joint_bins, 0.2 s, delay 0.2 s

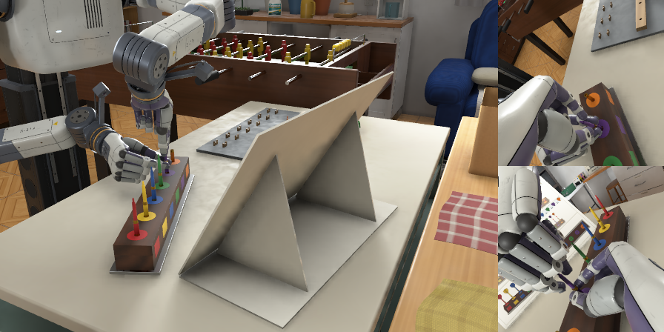R joints -13 17 -42 122 -60 -51 145, 451 -55 73, 77 58 -27, 60 -80 -1, 0, tips 15 37 124, 16 55 125, 6 45 64, -10 42 57, -22 41 53. L joints 84 -8 -98 64 105 -113 -151, 454 -51 109, 0 0 -100, 70 -71 0, 4, tips 15 -33 124, 16 -60 126, 6 -44 67, -10 -41 62, -22 -40 55. Torso joints 656. Base. Camera 1149 -628 448, -58 71 -40, 77 63 0

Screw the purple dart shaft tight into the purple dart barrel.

128 128 128 128 128 128 128 0 128 128 128 128 128 128 128 128 128 128 128 128 128 128 128 125 149 136 143 144 162 192 9 128 128 128 128 128 128 128 128 128 128 128 129 128 128 129 127 128 128 128
